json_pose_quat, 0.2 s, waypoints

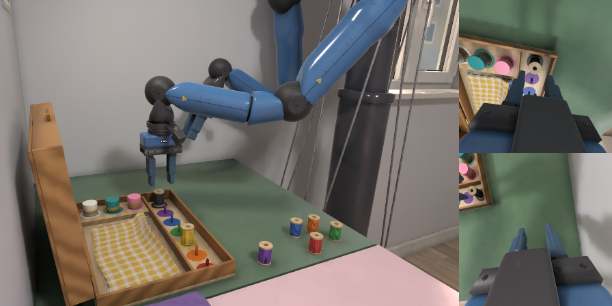R 410 -210 147, 46 0 -89, 0 -100 0, 38. L 562 -18 82, 0 0 -100, -100 0 0, 40. Base. Camera 814 795 410, -46 -84 -29, -88 47 5
{"right": {"position": [0.410, -0.210, 0.147], "rotation": [0.000, -0.972, 0.001, -0.235], "gripper": 0.038}, "left": {"position": [0.562, -0.018, 0.082], "rotation": [0.003, -0.707, 0.707, 0.000], "gripper": 0.040}, "base": [0.000, 0.000, 0.000]}

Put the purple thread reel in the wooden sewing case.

{"right": {"position": [0.410, -0.209, 0.147]}, "left": {"position": [0.559, -0.010, 0.083]}}
